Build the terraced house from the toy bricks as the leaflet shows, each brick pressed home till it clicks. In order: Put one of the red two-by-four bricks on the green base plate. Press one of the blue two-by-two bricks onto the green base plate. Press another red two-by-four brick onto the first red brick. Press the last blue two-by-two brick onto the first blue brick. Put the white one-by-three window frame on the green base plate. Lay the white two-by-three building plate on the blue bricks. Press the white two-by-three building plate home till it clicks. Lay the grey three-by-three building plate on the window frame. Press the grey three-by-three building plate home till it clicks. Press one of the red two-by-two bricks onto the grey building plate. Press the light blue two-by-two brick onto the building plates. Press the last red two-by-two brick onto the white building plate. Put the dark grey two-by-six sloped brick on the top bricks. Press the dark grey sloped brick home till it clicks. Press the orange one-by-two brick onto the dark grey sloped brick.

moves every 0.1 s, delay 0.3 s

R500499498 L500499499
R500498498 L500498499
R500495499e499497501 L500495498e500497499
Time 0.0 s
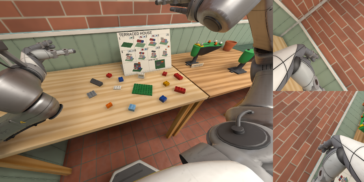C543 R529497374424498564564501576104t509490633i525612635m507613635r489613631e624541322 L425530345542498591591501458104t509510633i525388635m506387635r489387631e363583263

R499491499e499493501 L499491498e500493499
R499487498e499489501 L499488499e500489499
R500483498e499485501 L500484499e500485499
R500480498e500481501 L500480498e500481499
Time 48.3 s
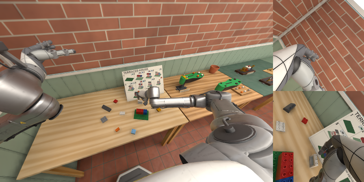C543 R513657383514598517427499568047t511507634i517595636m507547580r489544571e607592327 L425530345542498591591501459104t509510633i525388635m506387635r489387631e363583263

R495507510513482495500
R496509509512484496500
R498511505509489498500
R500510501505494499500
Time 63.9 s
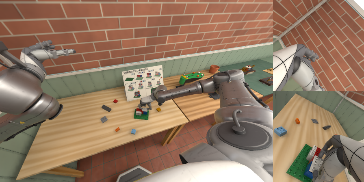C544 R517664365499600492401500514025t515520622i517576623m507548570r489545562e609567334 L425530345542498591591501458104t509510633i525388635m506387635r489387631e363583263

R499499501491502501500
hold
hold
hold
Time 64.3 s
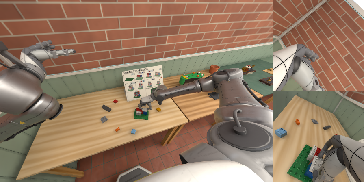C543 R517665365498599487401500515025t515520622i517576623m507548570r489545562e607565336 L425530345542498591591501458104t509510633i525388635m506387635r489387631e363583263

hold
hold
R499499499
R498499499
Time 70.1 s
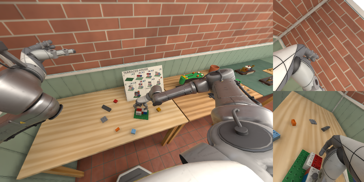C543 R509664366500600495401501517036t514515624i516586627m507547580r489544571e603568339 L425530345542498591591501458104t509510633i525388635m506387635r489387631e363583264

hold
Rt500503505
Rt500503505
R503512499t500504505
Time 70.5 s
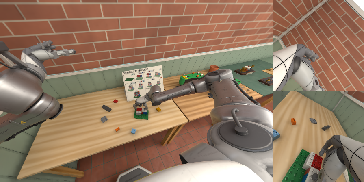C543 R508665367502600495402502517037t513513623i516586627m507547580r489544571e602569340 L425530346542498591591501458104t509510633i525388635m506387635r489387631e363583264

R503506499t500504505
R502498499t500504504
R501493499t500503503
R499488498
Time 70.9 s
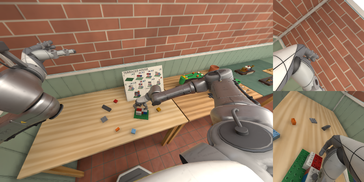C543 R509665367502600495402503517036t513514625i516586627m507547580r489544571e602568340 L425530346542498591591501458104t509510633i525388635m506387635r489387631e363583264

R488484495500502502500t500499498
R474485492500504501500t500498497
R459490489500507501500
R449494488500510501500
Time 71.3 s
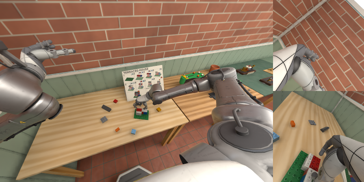C544 R508661365500600494402501518033t514518629i516586627m507547580r489544571e604566338 L425530345542498591591501458104t509510633i525388635m506387635r489387631e363583262

R444497488500513500500
R441498487500515500500
R440499486501516500500
R440500485501517501500e446540500
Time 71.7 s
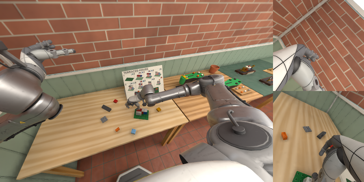C543 R489657362499600494405501530034t514516626i516586627m507547580r489544571e598576340 L425530345542498591591501458104t509510633i525388635m506387635r489387631e363583263

R440502485501517501500
R441503487501516500500
R445508487501515500500
R450512488501514500500
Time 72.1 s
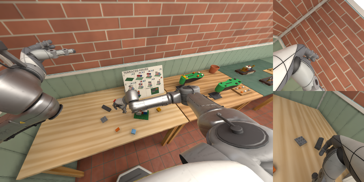C543 R463657356497600494415501553035t514516626i516586627m507547580r489544571e578595341 L425530345541498591591501459104t509510633i525388635m506387635r489387631e363583263

R459517489501511500500e452519485
R468521491501508501500e461515485
R479523494501506501500e473514486
R488523497501504500500
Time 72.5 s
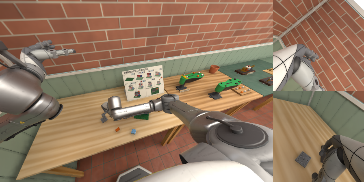C543 R440661351496600494429501570035t514516626i516586627m507547580r489544571e552608336 L425530345541498591591501459104t509510633i525388635m506387635r489387631e364583263

R495519499501502500500
R500514499
R502507499
R502502499
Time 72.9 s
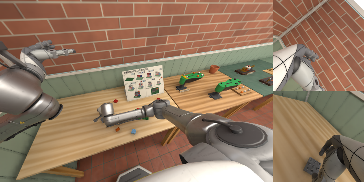C543 R431671350495600495435501576035t514516626i516586627m507547580r489544571e540614331 L425530345542498591591501458104t509510633i525388635m506387635r489387631e364583263

hold
hold
hold
hold
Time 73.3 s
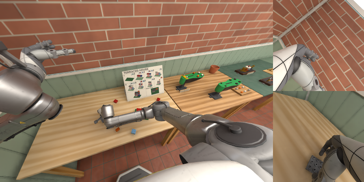C543 R431674349495600496435500576035t514516626i516586627m507547580r489544571e539616329 L425530345542498591591501458104t509510633i525388635m506387635r489387631e364583263

R502499500
hold
R502499500
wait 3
R500501500500501500500
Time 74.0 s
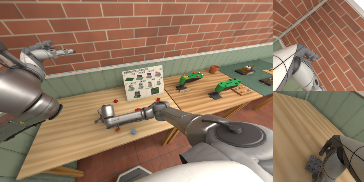C543 R431674350495600496435500576035t514516626i516586627m507547580r489544571e539616329 L425530345542498591591501458104t509510633i525388635m506387635r489387631e364583263

R500503500
R500505499
R501507499
R502507500
R501505500
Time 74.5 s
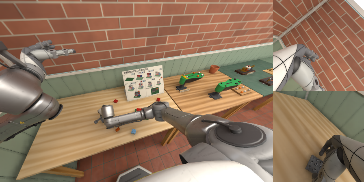C543 R431675350495600496435500576035t514516626i516586627m507547580r489544571e539616328 L425530345542498591591501458104t509510633i525388635m506387635r489387631e364583263

hold
hold
hold
Rt501502497i500497496
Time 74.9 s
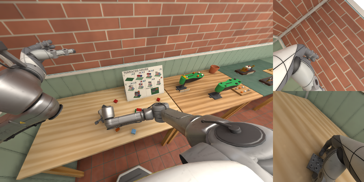C543 R431678350495600496435500576035t514516626i516586627m507547580r489544571e538617327 L425530345542498591591501458104t509510633i525388635m506387635r489387631e364583263

Rt501504496i500496496
Ri500495497
Rt501502499i501495500
Rt500502500i500495500
Ri500495500
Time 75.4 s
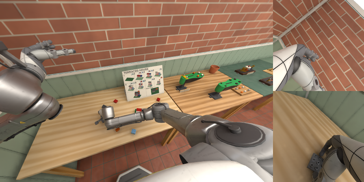C543 R431678350495600496435500576030t514518623i516582623m507547580r489544571e539617327 L425530345542498591591501458104t509510633i525388635m506387635r489387631e364583263

Rt501503500i500499500
Rt500501500i500498499r500500499
Rt500504500i501496499m500500497r500500497
Rt500504500i501495499
Rt500505499i501495499m500500496r500500497
Rt500505499m500500497r500500497
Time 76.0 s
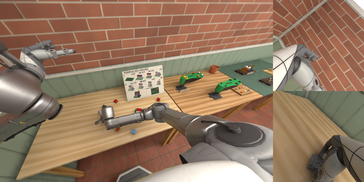C543 R431678350495600496435500576026t515520622i517578624m507547580r489544571e538617327 L425530345542498591591501458104t509510633i525388635m506387635r489387631e364583263

Rt500505499i500495499m500500497r500500497
Rt500505499m500500497r500500497
Rm500500497r500501497
R502496499
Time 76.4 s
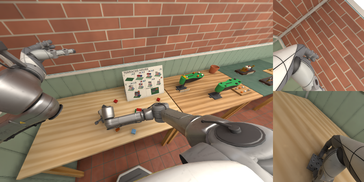C543 R431678350495600496435500576025t515521622i517576623m507547575r489544567e538617327 L425530345542498591591501458104t509510633i525388635m506387635r489387631e364583263

R502490499m500501498r500501498
R503481500500501500500
R508472501500504500500e505491509
R519467503500508500500e514492510
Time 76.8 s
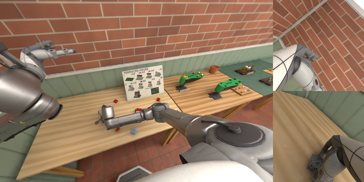C543 R431678350495600496435500576025t515521622i517576623m507547572r489545563e539617327 L425530345542498591591501458104t509510633i525388635m506387635r489387631e364583263

R534468507500512500500e525495508
R548474510500515500500e534499504
R556482511500518500500e539502499
R559489512500520500500e540504495
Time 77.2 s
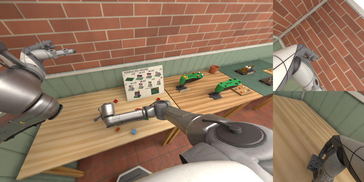C543 R435667351494600496440500580025t515521622i517576624m507548570r489545562e543614330 L425530345542498591591501458104t509510633i525388635m506387635r489387631e364583263

R560495512500521499500e539505492
R561498512500521499500e538505489
R561500512500521499500e537504488
R558501512500520499500e535502488
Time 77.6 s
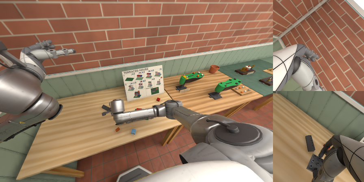C543 R457658355492600498463499593025t515521622i517576624m507548570r489545562e559615330 L425530345542498591591501458104t509510633i525388635m506387635r489387631e363583263

R554502511500517499500e532500488
R548503509500514499500e529498489
R542504508500511499500e526497490
R534506507500508499500e521498491
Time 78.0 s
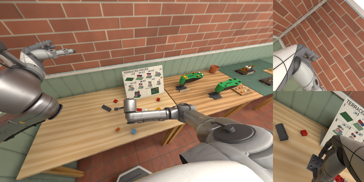C543 R483658361492600500493499600025t515521622i517576624m507548570r489545562e577617324 L425530345542498591591501458104t509510633i525388635m506387635r489387631e363583263

R526509505500506499500e515499493
R516510502500504499500
R507509501
R502506500
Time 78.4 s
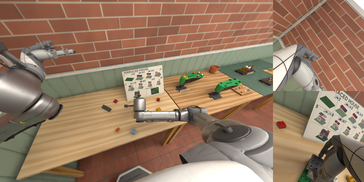C543 R501660365493600501511500599025t515521622i517576624m507548570r489545562e589616319 L425530345542498591591501458104t509510633i525388635m506387635r489387631e363583263

R500503498
hold
hold
hold
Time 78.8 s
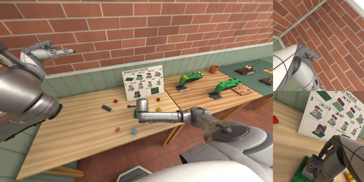C543 R506664366493600501514500599025t515521622i517576624m507548570r489545562e592617317 L425530345542498591591501458104t509510633i525388635m506387635r489387631e363583263

hold
hold
R499499499
hold
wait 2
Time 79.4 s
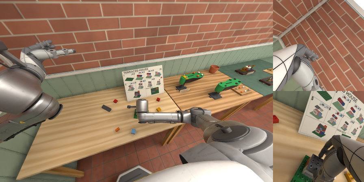C543 R505664366494600501514500599025t515521622i517576624m507548570r489545562e591617317 L425530345542498591591501458104t509510633i525388635m506387635r489387631e363583263

R502499499501501503500
R504499499502501504500
R503500499501500503500
R501500499
R501501499
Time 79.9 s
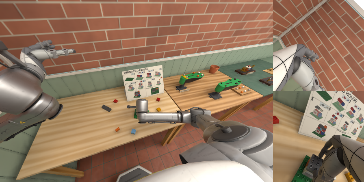C543 R505664366492600502515500599025t515521622i517576624m507548570r489545562e592617317 L425530345542498591591501458104t509510633i525388635m506387635r489387631e364583263

R500502499
R500502499
R500501499
R500501499
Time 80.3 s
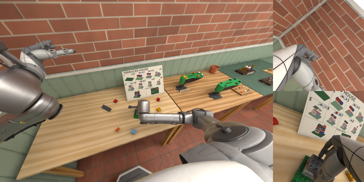C543 R506665366489599502515499599025t515521622i517576624m507548570r489545562e594617315 L425530345542498591591501458104t509510633i525388635m506387635r489387631e363583263

R500502499
hold
hold
R501500499t500504499i500496499m500500499r500501500
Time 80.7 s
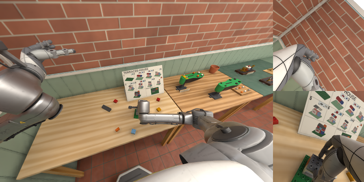C543 R506666366489599502515499599025t515521622i517576624m507548570r489545562e593618315 L425530345542498591591501458104t509510633i525388635m506387635r489387631e363583263

R501499499t500501500i500499500m500500499r500501500
Rt500499500i500501500m500500501r500499500
R500498499m500500501r500499500
R500493501t500499500i500502500
R500488505498500500500t499498501i499504500m500500502r500500502
R501490513495500501500t499494505i499508503m500499505r500499505e499488513
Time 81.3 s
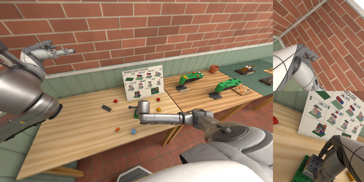C543 R506666366489599502515499599026t515520622i517577623m507548570r489545562e594618315 L425530345542498591591501458104t509510633i525388635m506387635r489387631e363583263

R501494520493499501500t499495504i500508504m500500506r500499506
R501500517494499501500t500498502i500505503m500500506r500499506
R501505510496500501500m500500504
R501507504m500500503r500500502
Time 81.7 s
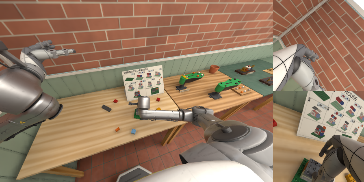C543 R506663370489599497515504599033t514516625i516583626m507547574r489544566e593615318 L425530345542498591591501458104t509510633i525388635m506387635r489387631e363583263

R500507500r500500501
R500512498r500500501
R500517499
R500520499t500501502
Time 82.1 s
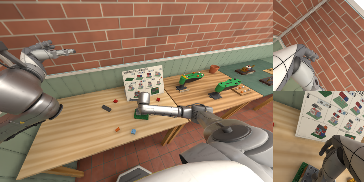C543 R506664374488599492514510598037t513514625i516586627m507547580r489543570e593613321 L425530345542498591591501458104t509510633i525388635m506387635r489387631e363583263

R500519498t500502503
R500519498t500503505
Rt500504506
Rt500504507
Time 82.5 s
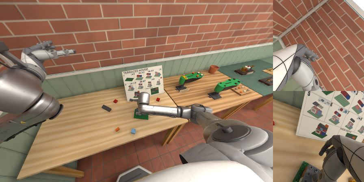C543 R506666375487599491514511598038t513513622i516586627m507547580r489543571e592614322 L425530346542498591591501458104t509510633i525388635m506387635r489387631e363583264

R501518497t500505507
R501517497t501507506
R501508497
R500499497t501507505
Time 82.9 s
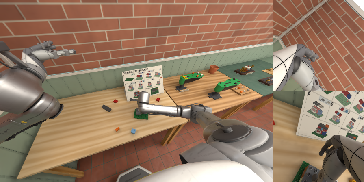C543 R506666376487599489513512598039t513512623i516586627m507547580r489543571e591614322 L425530346542498591591501458104t509510633i525388635m506387635r489387631e363583264

R500493498t501506503e502498500
R499487497
R491480495503501502500t500501499
R481476493503503504500t500496498
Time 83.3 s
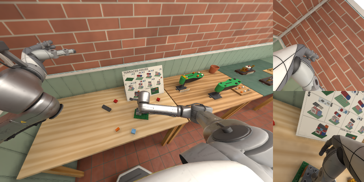C543 R506664374488599489514512598034t513516628i516586627m507547580r489543571e592613321 L425530346542498591591501458104t509510633i525388635m506387635r489387631e363583263

R471481493503504505500
R467489494502505506500t500496498
R473494495502504505500e477508503
R482495496502503503500e485504503
